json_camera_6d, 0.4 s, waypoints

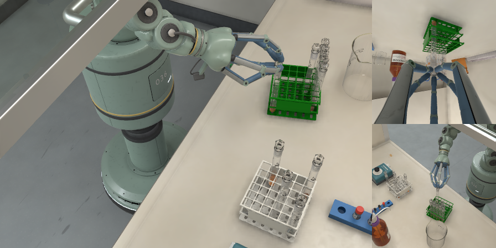R 211 -141 1007, 90 16 41, 25 -95 -17, 16, tips 0 -13 190, 12 -4 191, 9 12 191, -9 12 191, -16 -5 191. Camera 894, -7 -62 -78
{"arm": {"position": [0.211, -0.141, 1.007], "rotation": [-0.364, -0.258, 0.895, 0.251, -0.953, -0.172], "gripper": 0.016, "thumb": [0.000, -0.013, 0.190], "index": [0.012, -0.004, 0.191], "middle": [0.009, 0.012, 0.191], "ring": [-0.009, 0.012, 0.191], "little": [-0.016, -0.005, 0.191]}}

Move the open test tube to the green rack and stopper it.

{"arm": {"position": [0.211, -0.141, 1.007], "rotation": [-0.364, -0.258, 0.895, 0.251, -0.953, -0.172], "gripper": 0.025, "thumb": [0.000, -0.019, 0.191], "index": [0.018, -0.006, 0.191], "middle": [0.012, 0.017, 0.192], "ring": [-0.012, 0.016, 0.191], "little": [-0.020, -0.006, 0.191]}}
